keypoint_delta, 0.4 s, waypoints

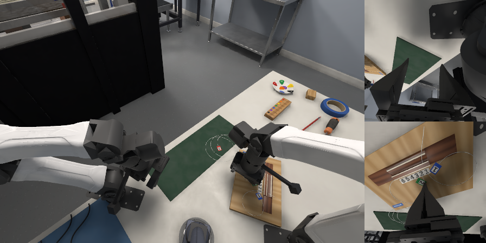R 250 614 239, -2 100 1, -51 -1 -86, 0. L -120 563 233, 24 93 27, -84 6 54, 75. Camera 642, 0 76 65, 100 0 0

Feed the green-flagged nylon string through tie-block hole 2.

R502499500503500495505499494 L500500500
